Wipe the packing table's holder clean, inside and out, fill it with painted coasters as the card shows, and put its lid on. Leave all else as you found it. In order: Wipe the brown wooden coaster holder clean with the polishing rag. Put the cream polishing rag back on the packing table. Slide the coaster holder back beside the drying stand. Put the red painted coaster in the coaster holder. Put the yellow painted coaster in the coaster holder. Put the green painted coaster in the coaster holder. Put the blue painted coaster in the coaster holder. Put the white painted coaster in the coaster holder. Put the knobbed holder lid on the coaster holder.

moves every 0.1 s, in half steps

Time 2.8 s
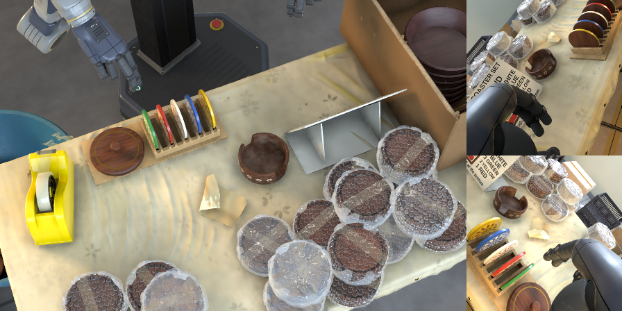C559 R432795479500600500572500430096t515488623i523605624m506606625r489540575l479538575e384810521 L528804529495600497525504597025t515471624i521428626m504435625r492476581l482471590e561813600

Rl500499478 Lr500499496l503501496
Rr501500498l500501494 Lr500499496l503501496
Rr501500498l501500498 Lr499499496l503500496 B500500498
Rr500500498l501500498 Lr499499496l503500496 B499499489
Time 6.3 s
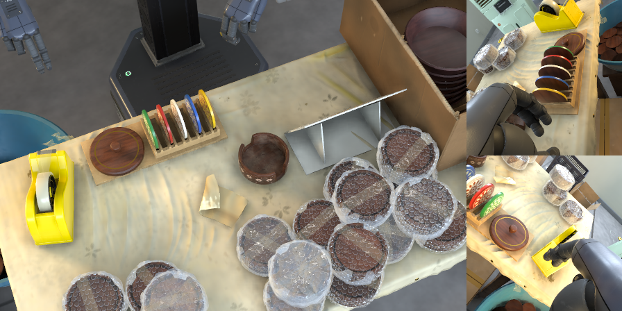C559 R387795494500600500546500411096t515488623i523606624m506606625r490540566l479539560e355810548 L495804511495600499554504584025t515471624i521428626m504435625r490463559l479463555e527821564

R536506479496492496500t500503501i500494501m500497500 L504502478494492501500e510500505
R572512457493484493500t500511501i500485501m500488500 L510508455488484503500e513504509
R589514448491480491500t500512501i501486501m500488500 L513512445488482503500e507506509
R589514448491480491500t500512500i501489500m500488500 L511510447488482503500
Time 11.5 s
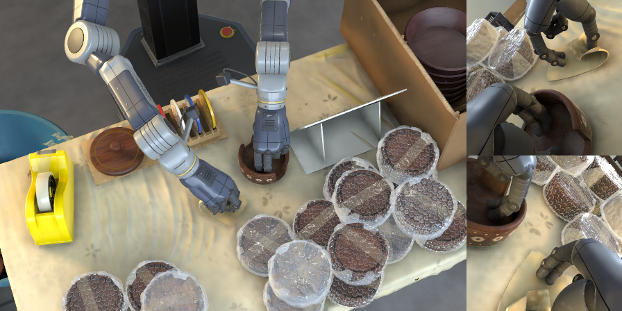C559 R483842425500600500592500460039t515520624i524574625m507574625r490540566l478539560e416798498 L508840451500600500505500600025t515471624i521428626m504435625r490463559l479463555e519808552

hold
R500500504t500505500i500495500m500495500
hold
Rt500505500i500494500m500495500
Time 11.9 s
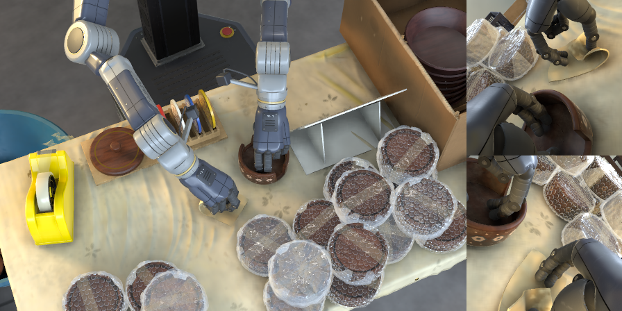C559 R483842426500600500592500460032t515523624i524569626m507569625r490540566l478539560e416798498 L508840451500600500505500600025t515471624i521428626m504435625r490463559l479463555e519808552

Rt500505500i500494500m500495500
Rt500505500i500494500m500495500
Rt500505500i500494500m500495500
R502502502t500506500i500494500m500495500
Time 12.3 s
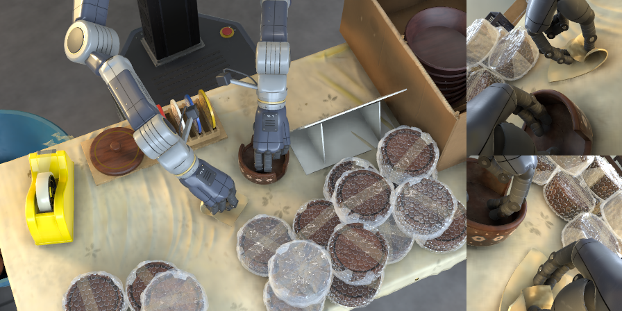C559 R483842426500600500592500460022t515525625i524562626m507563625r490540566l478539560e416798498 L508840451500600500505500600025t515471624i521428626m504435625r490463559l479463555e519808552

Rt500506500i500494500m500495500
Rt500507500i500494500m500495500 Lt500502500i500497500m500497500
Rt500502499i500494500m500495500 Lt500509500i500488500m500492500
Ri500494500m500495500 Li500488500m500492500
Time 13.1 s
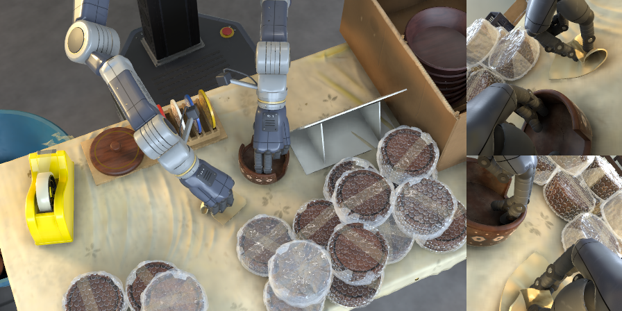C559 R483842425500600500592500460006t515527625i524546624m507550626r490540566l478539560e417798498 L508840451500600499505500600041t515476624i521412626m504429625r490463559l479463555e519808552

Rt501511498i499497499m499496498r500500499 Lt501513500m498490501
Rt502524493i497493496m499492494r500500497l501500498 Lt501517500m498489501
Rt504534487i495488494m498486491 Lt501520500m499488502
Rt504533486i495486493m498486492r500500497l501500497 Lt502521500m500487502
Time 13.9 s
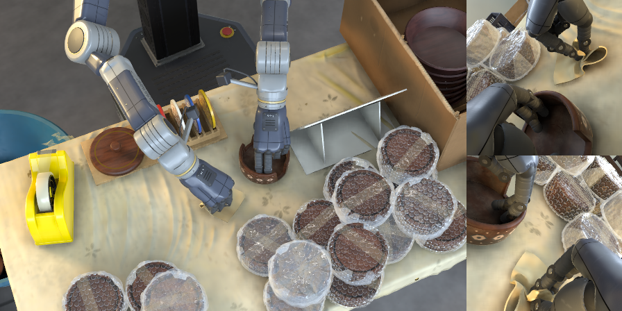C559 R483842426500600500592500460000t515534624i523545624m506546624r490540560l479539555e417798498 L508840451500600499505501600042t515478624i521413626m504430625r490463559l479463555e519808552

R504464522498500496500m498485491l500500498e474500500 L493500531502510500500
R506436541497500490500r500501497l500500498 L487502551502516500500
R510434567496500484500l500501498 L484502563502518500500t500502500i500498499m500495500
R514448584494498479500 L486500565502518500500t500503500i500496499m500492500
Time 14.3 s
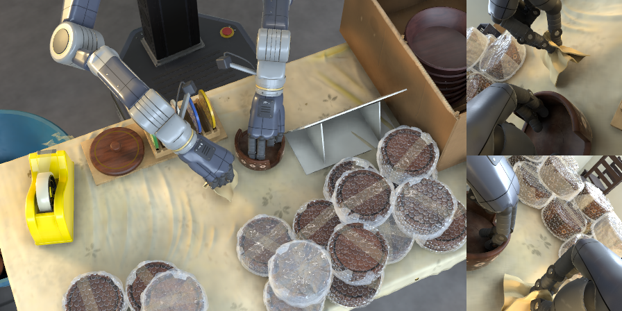C559 R485831436509600497591491461000t515535624i522545624m506546625r490541557l479540552e407801500 L505840461500600499516501599042t515478624i521414625m504428625r490463559l479463555e521816557

R516456590494498479500r499501499l500501499 L488502565502518500500t500505500i500494498m500491499
R516458590494498479500i495486493l500501499 L492500566502518500500t500509501i500494499m499490500
R518464592494498477500r500502499 L500500566502516500500t501514501i500494499
R517470596494498477500t504533485l500501499e474550546 L506500565502516500500t501520501i501495500m499491502
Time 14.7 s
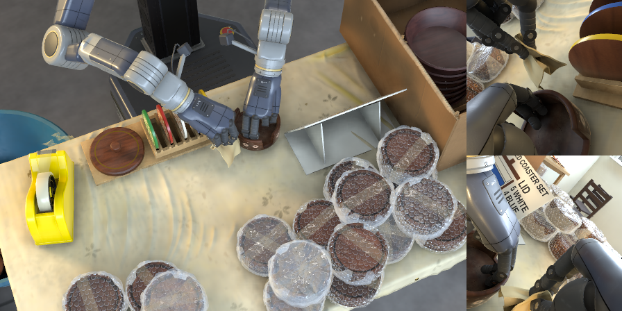C559 R489822455525596491589473463000t515535624i523544624m506546625r490542556l478541551e399813509 L504840475501600500528500596042t515475624i520411625m504425624r490463559l479463555e522824566

R517480598494498477500l500501500e477554552 L516502564502518502500
R517492600494498477500 L522502562500518502500t500507500i501502501m500501501
R517504600496498478500r499500500 L531502559500516500500t500509499m500502500
R517510598494498477500 L535502555502516500500t501511499i501502501m500502500
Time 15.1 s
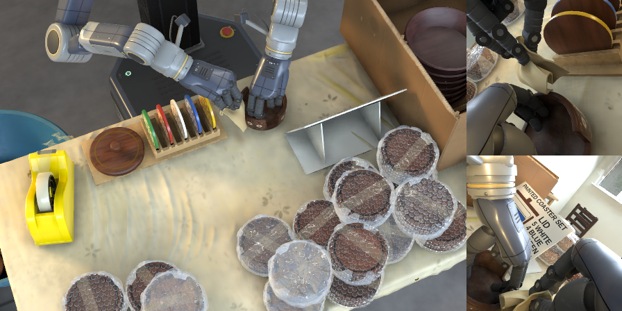C559 R493821477541590487583457465000t515535624i523544624m506546625r490543556l478542551e395827523 L509840487500600499540501591042t515478624i521414626m504429625r490463559l479463555e525830574

R517518598494498479500 L539500554502516500500t501513499m499499500
R515522596494496479500 L539500552502516500500t501514500i501496499m499495500
R514520590494496481500e528552627 L536500548502516500500t500514501i501493499m498490501
R513520582496498484500e536540632 L532502543502514500500
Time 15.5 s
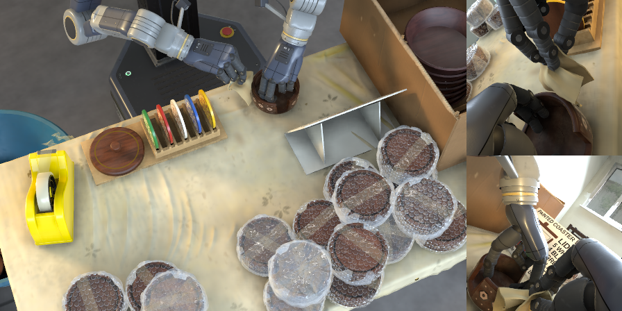C559 R497825496555582484576443469000t515535624i523544624m506546625r490543556l478542551e400841549 L517840498500600499551501586042t515479624i521415626m504430625r490463559l479463555e528833580

R511512557497500488500e535524600 L523502530502510500500
R508502527499500494500 L513502513
L504502502t500502500i501497499m500495500
L500502500502500498500t500503500i501496498m500493500
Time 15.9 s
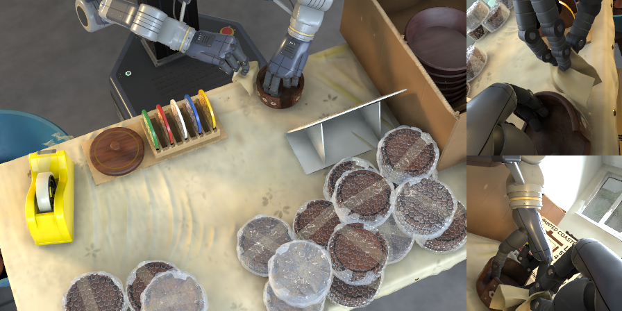C559 R498826501558579483574439470000t515535624i523544624m506546625r490543556l478542551e405844563 L519840501499600499554501584042t515478624i521414625m504428625r490463559l479463555e529834582

Lt500505500i501494498m500491501
Lt499509501i501493499m499490502
Lt499513501i501491500m499490502
R496502500 Lt499518500i501493500
hold
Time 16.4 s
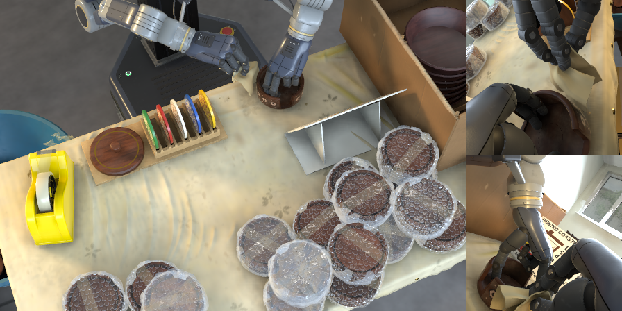C559 R498826501558580483574440470000t515535624i523544624m506546625r490543556l478542551e405844563 L519840501500600500554500584044t515476624i521411625m504425626r490463559l479463555e529834582

hold
Lt500505500i500501500m500501499
Lt500509500m499502498
Lt500512500m499502497
Lt501515500i500499500m499500498
Lt501517501i501496500m499496501
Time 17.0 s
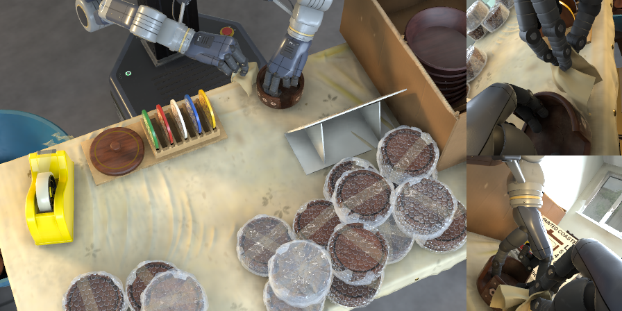C559 R498826501558580483574440470000t515535624i523544624m506546625r490543556l478542551e405844563 L519840500500600499554501584041t515479624i520415626m504431623r490463559l479463555e529834582

Lt501518501i502493500m499491503
hold
R510500501
R532504501 L502502502t500500499i501498499m500495501
R538508500 L502502504t500499498m500493502
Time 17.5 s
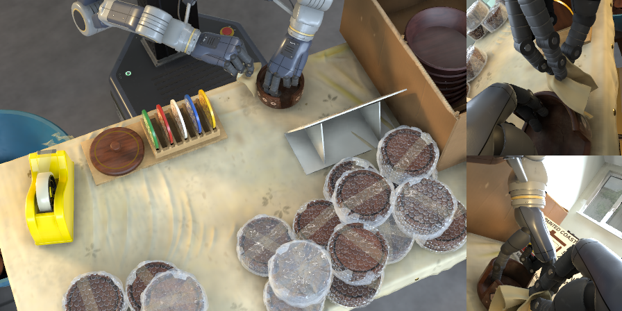C559 R502827501558580483574440470000t515535624i523544624m506546625r490543556l478542551e403844560 L519840501500600499554501584043t515478625i521413626m504428625r490463559l479463555e529834582

R514514501 Lt500500497i501496498m500491502
R492520503 Lt499505498m500491501
R487526505 Lt499512500i501496499m499493500
R494530503 Lt498521502i501495500m499496499
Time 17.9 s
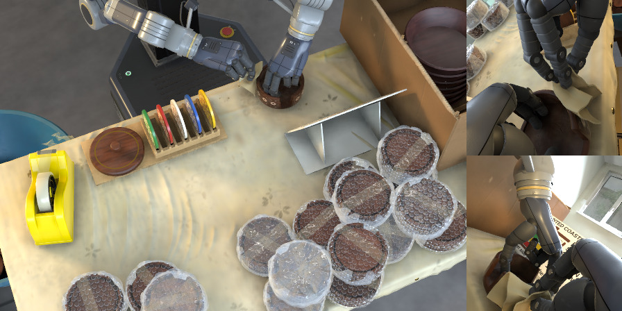C559 R501832501558579483574440470000t515535624i523544624m506546625r490543556l478542551e407845566 L519840501500600500554500584039t515472622i521413624m504425626r490463559l479463555e529834582

R502530502
R510528501
R512522499 Lt501511503i500498501m500500501
R512514501 L500502500500486500500t502514503m499499501
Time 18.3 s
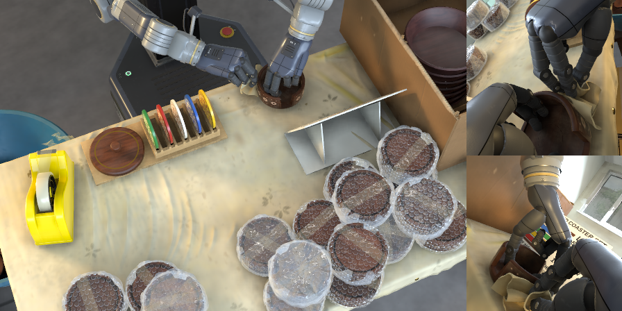C559 R503837501558579483573439470000t515535624i523544624m506546625r490543556l478542551e413845572 L519840501500600499553501585043t514479625i521413626m504428625r490463559l479463555e529834582

R512510505500504500500 L496502500502454500500t503516502i500497500m499497501
R509506509500506500500e542496540 L494502499502426498500t505514501i500495500m499495501
R507500511500506500500e550494547 L492502499502416498500t506510499i501492499m499492501
R505500511500504500500e533494529 L492502499500440500500t507506498i501491498m499489501
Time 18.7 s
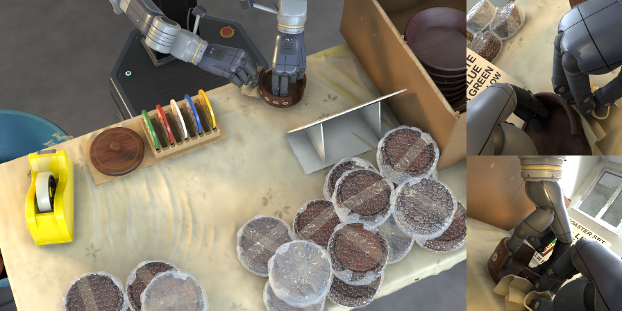C559 R504838501557579480572439466000t515535624i523544624m506546625r490543556l478542551e420844579 L519840501500600499506501600046t514482626i520414626m504428626r490463559l479463555e524837586

R503500506500498500500e500500498 L494504497500504500500
R502500502500494500500 L496502498502558498500
R502500498500492500500 L498502500502580498500
R502500498502490500500 L496502504500586500500t494509501i503500500m502501499
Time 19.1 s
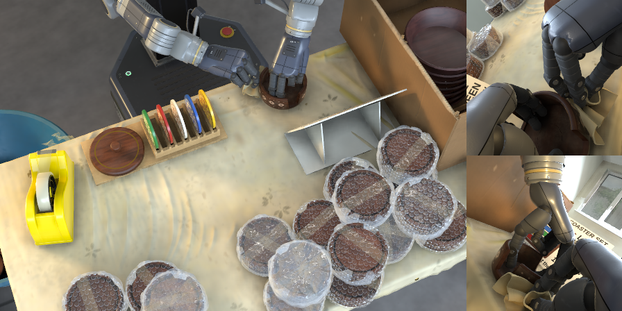C559 R504838501558579482573439469000t515535624i523544623m506545625r490543556l478542551e417845575 L520840501500600500543500590042t518475624i519412625m503426626r490463559l479463555e527835584

R500502500502490500500 L496502502500588500500t491513501i504500501
R500502500500492500500 L494502501502588500500t490517501i506499501m503501499
R502500498500492500500 L500502502500586500500t495519500i506494500
R500498498500492500500 L500502502500586500500t502518499i505490499m501496500
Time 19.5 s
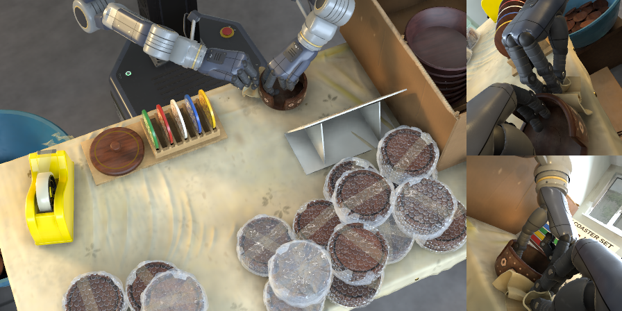C559 R504838500559580486575440474000t515535624i523544623m506546625r490543556l478542551e404844563 L521840500499600499588501548044t509482625i523417626m506430624r490463559l479463555e534828576

R500498498500492500500 L498502500500588498500t509514499i502489498m499492501
R500498498500492500500 L496502498500588498500
R502500496500492500500 L496502500502588498500t503499499i497492498m498493502
R502500500500494500500 L496502500502560498500t499499499i495489498m496489503
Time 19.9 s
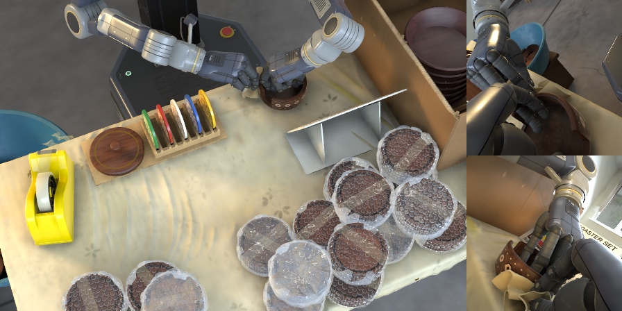C559 R504838499560580489577440478000t515535624i523544623m506545625r490543556l478542551e400842556 L522840499500600500599500489040t518478624i520417625m504430625r490463559l479463555e539815564

R504500502500500500500 L492502503500498498500t495501500i495487499m496486503
R504498504500504500500 L489502507500444498500t492505500i498486498
R505498511500506500500 L489502507500422498500t491510501i503486498m501489501
R507498513 L492502503500444500500t494514501i507489498m503491499
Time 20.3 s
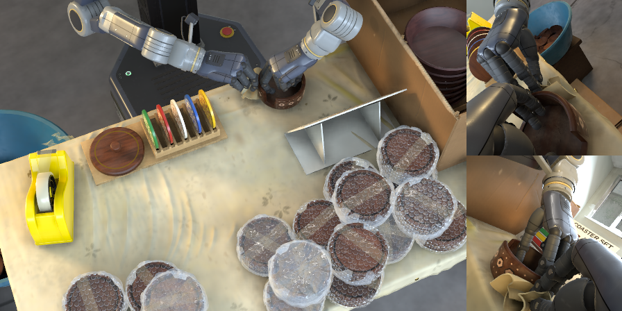C559 R504838499559579486575439475000t515535624i523544623m506545625r490543556l478542551e401843559 L521840501500600500597500526044t509476624i519410625m504423627r490463559l479463555e538822570

R505500509502498500500 L494500497500506500500
R505502507502492500500 L495500493500558498500
R504502500500490500500 L493502493500580498500t512506499i501503500m498503499
R498498500 L492500497500572500500t517508498i501504500m498504499
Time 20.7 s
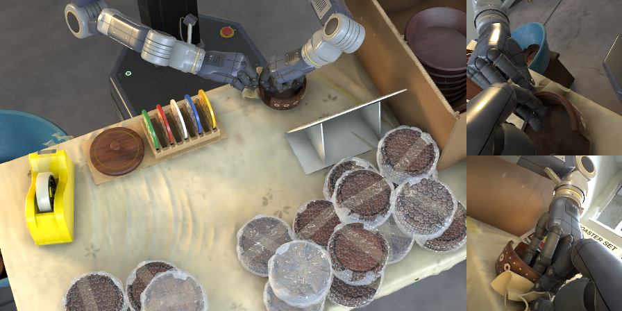C559 R504838500560579490576439478000t515535624i523544623m506545625r490543556l478542551e400843557 L522840499499600500599501488041t517478624i520414625m503430624r490463559l479463555e539815564

R486494499500496500500t504534484 L492502503500542498500t516509497i502503500m498502500
R474490504500500502500t504532485i495489494m498486491e493500511 Lt508511499i503498501m499495502
R463482511500506502500t502524491i496492496m499490494r500501499l500500499e510508543 Lt497515501i503493500m500488503
R460476514500510500500t502518494i498495498m499493496e523510558 L500502504500502498500t488518503i502489499m502486503
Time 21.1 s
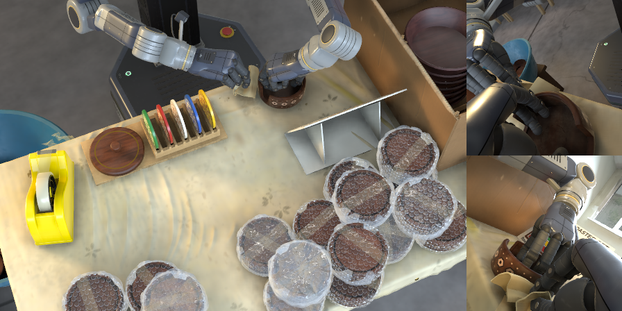C559 R498836500560579488576440476000t515535624i522545624m505546625r490543555l478542550e400843561 L521840499499600500597501477039t523477623i523415626m503431625r490463559l479463555e539811561

R469478513500510500500t502521493i498493497m499491495e514506543
R483488508t503524490i498490495m499489493l501500500e500500518 L500502500t492505502i496494498m501492499
Rt502519493i497494497m499492495e498500504 Lt495505501i494492498m500493498
R500500502500500500500t501516495i498494498m498493496 Lt496506500i494491498m500493498
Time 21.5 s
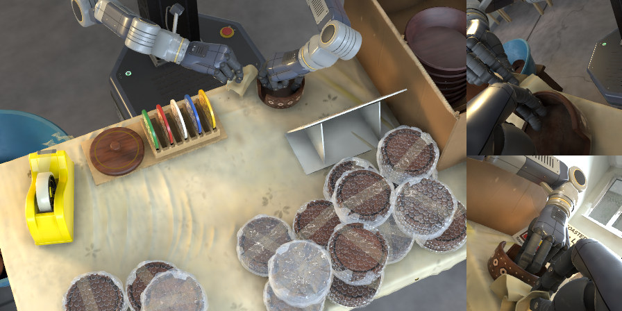C559 R494833501559580486575440474000t516535624i522546624m507547625r490544555l478542550e402844567 L521840500499600500597501476044t514478625i518411625m505427624r490463559l479463555e539811561

R500500502 L498502500t497508499m499493499
Lt498511498i501495500m498493501
Rr500500501 Lt499513498i505497501m498494503
hold
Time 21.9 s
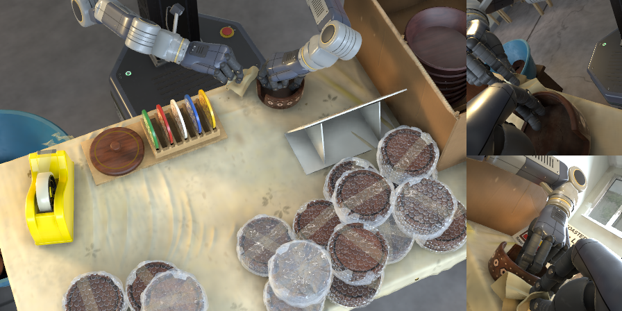C559 R495833501559579486575440473000t516535625i523545624m506547625r490544556l478542550e402844567 L521840500499600500597501476042t513475623i519410626m504426625r490463559l479463555e539811561

hold
hold
hold
Re494500495
Re472494481
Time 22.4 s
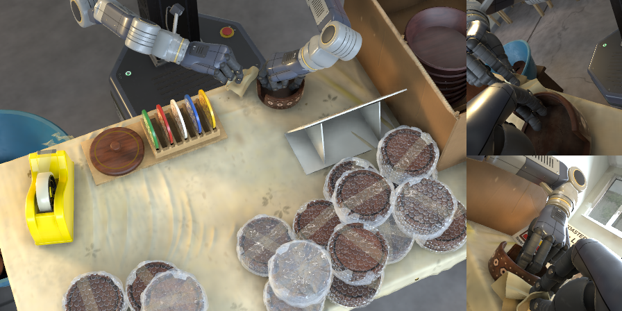C559 R494833501559579486575440473000t516535625i523545624m506547625r490544556l478542550e401844566 L521840500498600500597501476041t513475622i520411626m504427626r490463559l479463555e539811561

Re451486467
Re445482461
Re448478459
Re450476457
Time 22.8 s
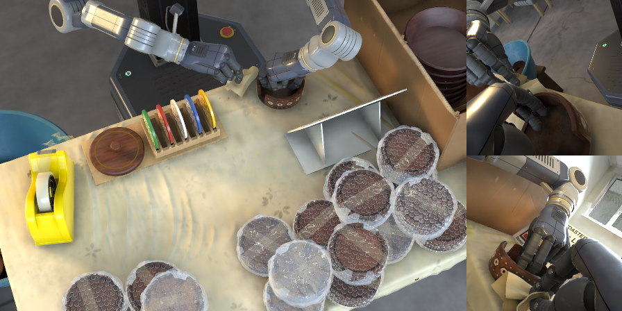C559 R494833501559580486575440473000t516535625i523545624m506547625r490544556l478542550e390840559 L521840500498600500597501476041t513475622i520411626m504427625r490463559l479463555e539811561

Re461478466
hold
hold
hold
hold
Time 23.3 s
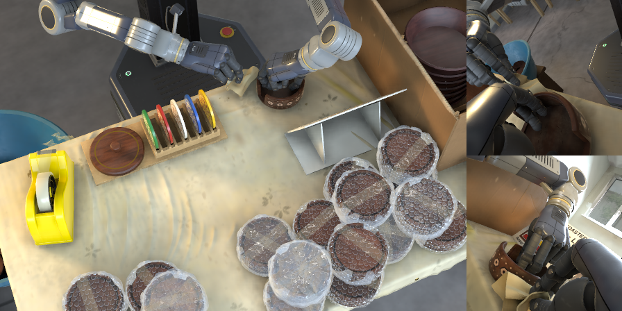C559 R494833501559579486575440473000t516535625i523545624m506547625r490544556l478542550e385837554 L521840500498600500597501476041t513475622i520412626m504427625r490463559l479463555e539811561

R502484502500502500500 L498502502500472496500
R506468505500504500500 L498502502500444496500
R509460507500504500500 L498502504500432498500
R510460505500504500500 L498504504500432498500
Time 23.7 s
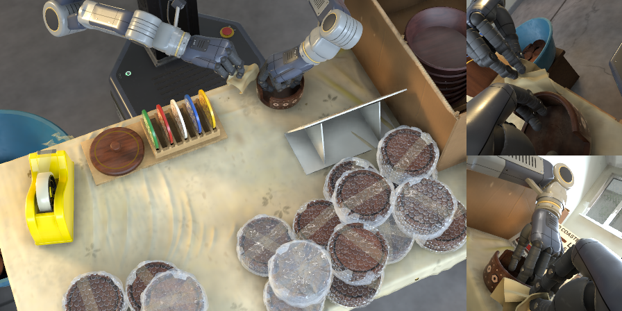C559 R496828502559580485575440472000t516535625i523545624m506547625r490544556l478542550e388838553 L520840500499600500600501508041t512475622i520412626m504427626r490463559l479463555e538819567

R508460505500506500500 L498504502500430498500
R508462505 L498504502500430498500
R514466503500504500500 L496504502502432498500t502507503i501500499m500499500
R520470502498504500500 L496504502502432498500t502510504i501499499
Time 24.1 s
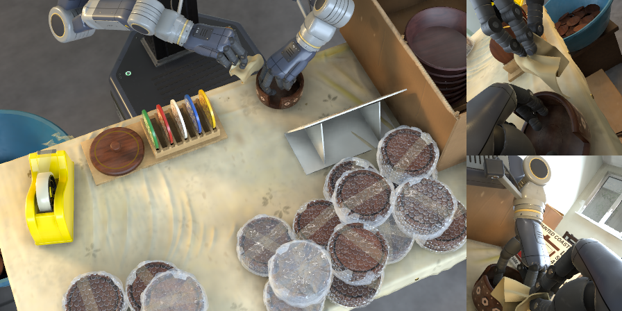C559 R498820502558580483574440469000t516535625i523545624m506547625r490544556l478542550e392838548 L519840501499600500584501555042t512476623i521412626m504427626r490463559l479463555e534828576

R524476500 L498504502502430498500t502512503i501498498m500498499
R528482499500502500500 L498502504500430500500t502514502
R532490497 L496502504500432500500t503513500i500496499m500496500
R534498497 L496502502500436500500t503512498i500493500m499493501
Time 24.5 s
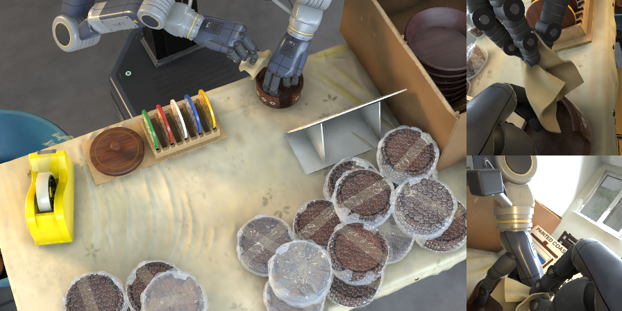C559 R504816502557580482573440468000t516535625i523545624m506547625r490544556l478542550e396837540 L519840501500600500547500588045t514481626i521414624m505428624r490463559l479463555e528835583

R522514498 L498502502500458500500
R508528501
R496536502 Lt503504500i500499500m499497501
R490540503 Lt503507501i500498501m499495502
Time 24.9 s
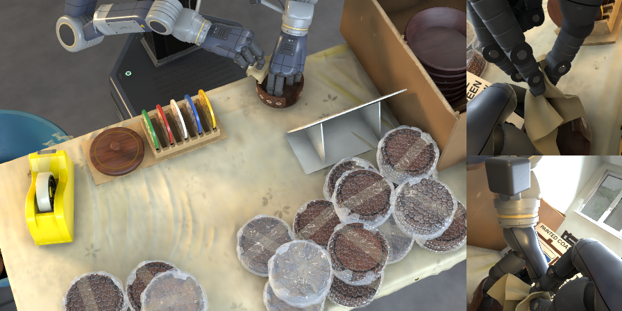C559 R507821501558580482573440468000t516535625i523545624m506547625r490544556l478542550e397838543 L519840501500600500531501595041t515477624i521413625m504428625r490463559l479463555e526836585

R480542504e487514553 Lt503511501m499493502
R473542506e483510555 Lt502514501i500498501m499492502
R475538506e484506547 Lt502516501i500499500m499491501
R484536504e481500530 Lt502517500i500500499m499490500
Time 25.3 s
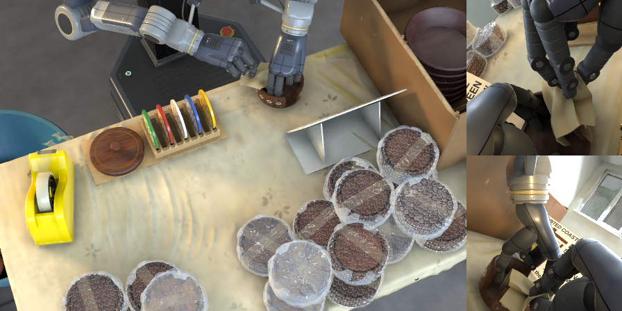C559 R502830502558579482573439468000t516535625i523545624m506547625r490544556l478542550e394841555 L519840501500600499531501595045t515479625i521411626m504428626r490463559l479463555e526836585

R496536504
R504536500
R512526499
R516514499 Lt503503500m500496500
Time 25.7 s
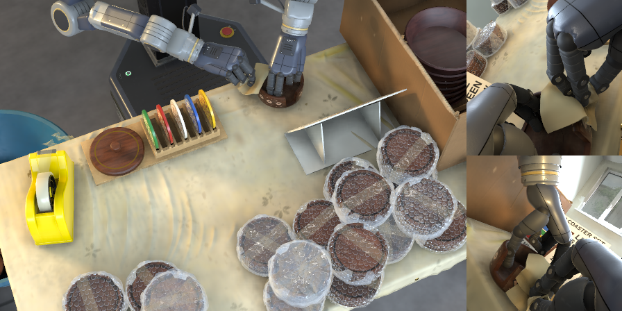C559 R502837502558580482573440468000t516535625i523545624m506546625r490544556l478542550e392840557 L519840501500600499531501595043t515479625i521413625m504429625r490463559l479463555e526836585

R512506501 Lt503504499i501496500m500494500
Rt502520492i498493497m499492495 Lt504505499i502495500m501491500
Rt502524491i497492496m499490494 Lt503508499i503494499m501490500
Rt502527489i496491496m498489493 Lt502513500m501489501
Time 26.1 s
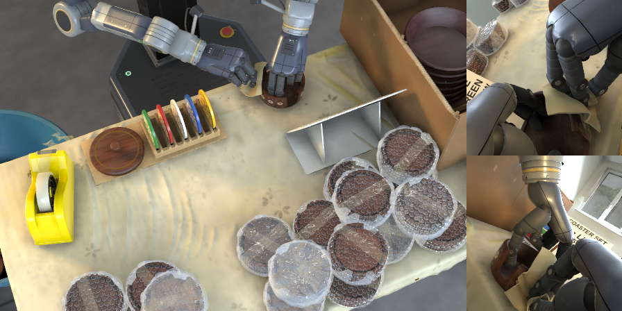C559 R503838501558580482573440468000t516534625i523544624m506546625r490544556l478542550e393841557 L519840501499600500530501595041t516475623i521412626m504427624r490463559l479463555e526836585

Rt503530487i496489495m498487492 Lt501519502m500488502
Rt504532485i496487494m498486491
Rt504534484i495487493m497485490
Lt502507501i499499501m499500500
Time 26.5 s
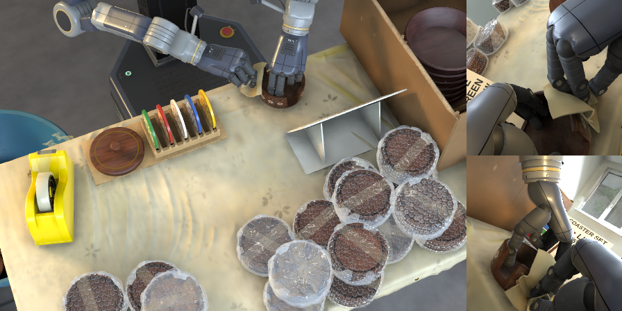C559 R503838501558580482573440468000t515535625i522544623m506545625r490544556l478542550e393841557 L519840501499600500530501596044t515478625i522412625m505426626r490463559l479463555e526836585

Lt502509500m498501499
R506500505500500500500 L494502499500494498500t502511499i498498500m498500499
R506500505500502500500 L494502499500476498500t502511499i500498499m498498500
R505498507500504500500 L494502499502462500500t502512499i501496498m499494501
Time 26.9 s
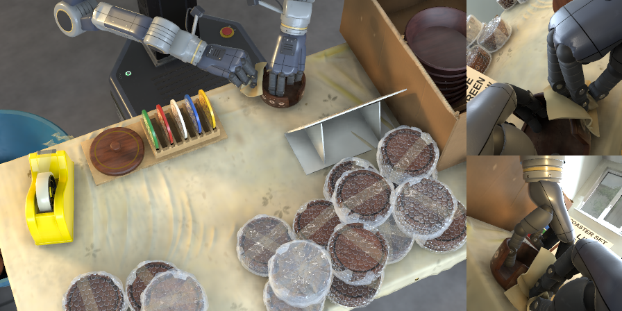C559 R503838501557580481573440467000t516535624i523545624m506546625r490544556l478542550e394841557 L519840501500600499522501597042t515479624i519415626m503430624r490463559l479463555e525837586

R505496509500504500500 L492502499502456500500t503513500i503494498m500490502
hold
R506498505500496500500 L496504500502524500500
R506500503500492500500 L498504500502566500500t505504502i501493500m500496500
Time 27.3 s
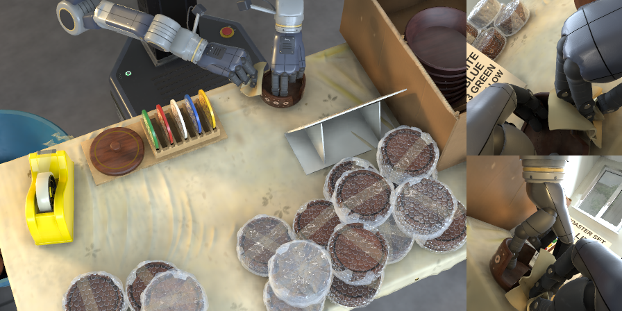C559 R504838502557580480573440467000t516535624i523544624m506545625r490544556l478542550e395841558 L519840501500600499512501599041t514477623i520416625m504428625r490463559l479463555e524837586

R502500498500492500500 L498502502502582498500t504507503i502493501m501495500
R500500496500492500500e494496479 L498502504500586498500t502511503i503493501m502495500
R502498496500492500500 L500502502500588500500t499514501i504493500m502494500
R502498496500492500500 L500502502500588500500t496515499i505492499m502494500
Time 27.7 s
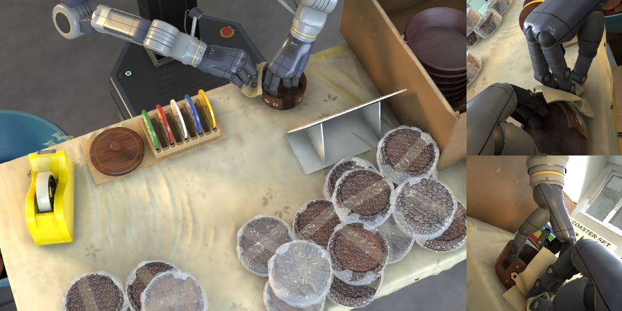C559 R504838501558580484574440471000t516535624i523545624m506545625r490544556l478542550e393840554 L520840501500600500567500575044t517478626i521413626m505426625r490463559l479463555e531832580

R502498498500492500500 L498502502500588500500t497514498m501494501
R502500498500492500500 L498502502502586500500
R502500496500492500500 L498502502502588500500t500505498i498497498m498499501
R502498496500492500500 L498502498500588500500t501508498i496494497m496498501
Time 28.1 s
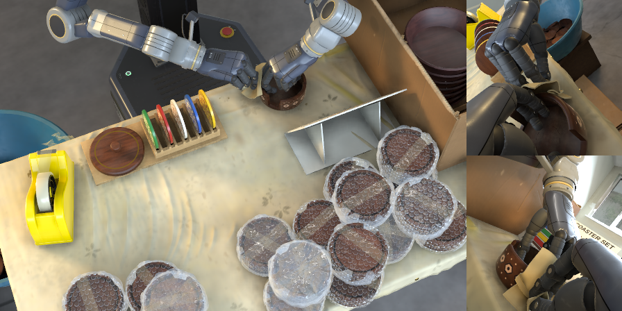C559 R504838500559580487576440475000t516535624i523545624m506545625r490544556l478542550e390838549 L521840500500600500598500521040t515476624i521416626m505427625r490463559l479463555e538821569

R502498496500492500500 L496502500500588498500t500512499i496492498m496497501
L496502500500560498500t498516501i499487499m497494501e513448463
R504498502500500498500 L494502503500496498500t497521502i504486500m500491501e519496508
R504498504500504500500 L493504507500444498500t496522502i506486500m504490501
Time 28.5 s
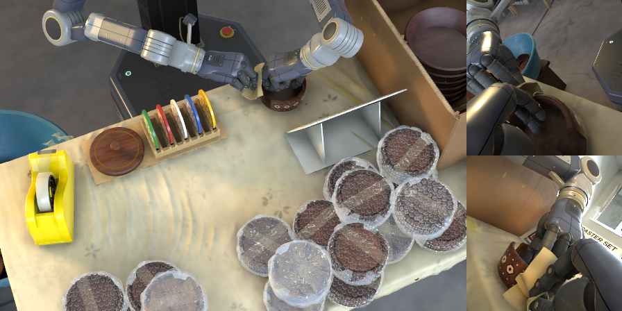C559 R503838499560579489576440477000t516535624i523545624m506545625r490544556l478542550e389837546 L521840500500600500599500488039t516478624i518418625m502429625r490463559l479463555e542813564

R505498509500506500500 L491504507500422498500
R503498508500504500500 L492504503500442498500
R504500504500498500500 L496504498500506498500
R504500502500494500500 L499504494500558498500
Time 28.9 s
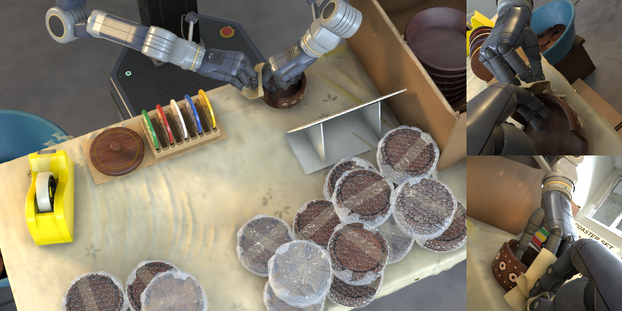C559 R504838500559579487576440476000t516535624i523545624m506545625r490544556l478542550e390838548 L521840501500600500598500518044t514481625i522417626m505429625r490463559l479463555e541820570

R502500498500492500500 L499504494500580498500
R498498500500492500500 L498502498500572498500
R486494501 L496502502500540498500t501498498i500493499m499496500
R471486505500502500500e479494510 L494502503500514498500t501498497i500490499m498494500
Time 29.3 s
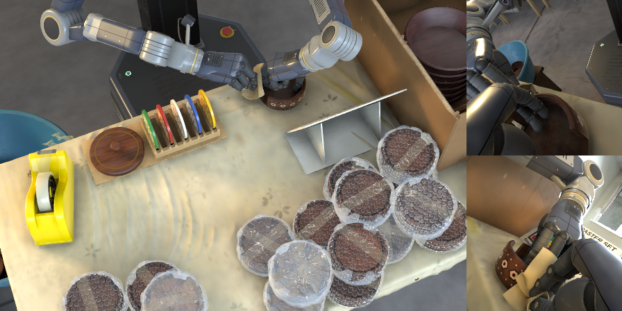C559 R502838499560579490577439479000t516535624i523545624m506546625r490544556l478542550e388836545 L521840500499600500596500473042t515480625i521416626m505429625r490463559l479463555e541810561

R457474514500510500500t503532485i495487494m498486491 Lt501499496i499490498m497492499
R454470516500514500500t502526489i496490495m498489493r500500499 L498502502t500506498i500491498m497491500
R473480510t503529487i496489495m498487492 Lt499514501i501491498
Rt503533485i495489494m498486491 Lt498523503i503490498m499492501
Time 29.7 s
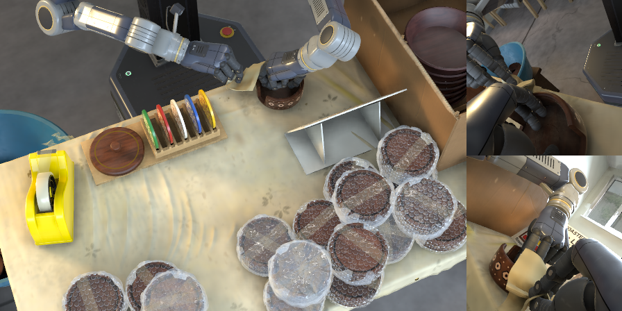C559 R494833501559579485575439473000t516535624i523544623m506546625r490543555l478542550e384836553 L521840500500600500596500472036t516470621i519413625m503425625r490463559l479463555e541809561

hold
Rt502525490i497491496m498490493
Rt501516495i498495498m499493496 Lt499515503i502498501m501501501
Lt498520503i503499501m502501502
